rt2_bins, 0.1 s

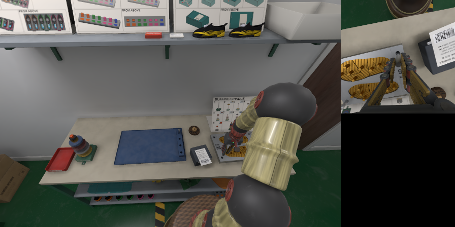R 378 -325 119, 1 1 -100, 39 92 1, 14. Base. Camera 51 163 950, 67 -21 -71, -30 -95 0

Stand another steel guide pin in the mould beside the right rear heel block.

0 128 128 124 128 128 128 237 128 128 128
